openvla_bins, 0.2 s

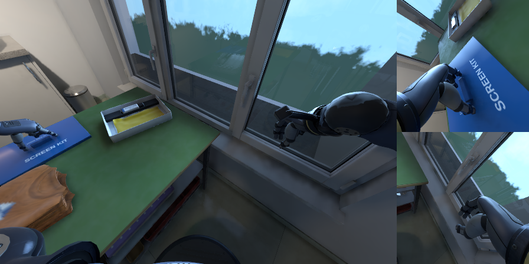R 265 27 457, 0 69 72, 14 -72 68, 22, tips 15 28 124, 23 66 125, 6 66 126, -10 40 66, -22 39 59. L -685 40 617, -16 59 79, -63 55 -54, 63, tips 15 6 124, 15 -99 126, 6 -44 74, -10 -40 66, -21 -39 60. Base. Camera 502, 0 -69 -72

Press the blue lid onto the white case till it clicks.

128 128 128 128 128 128 60 128 128 128 128 128 128 128 128 128 128 128 128 128 128 128 128 128 128 128 128 128 122 127 117 129 128 136 128 128 128 128 128 128 128 128 128 128 128 128 128
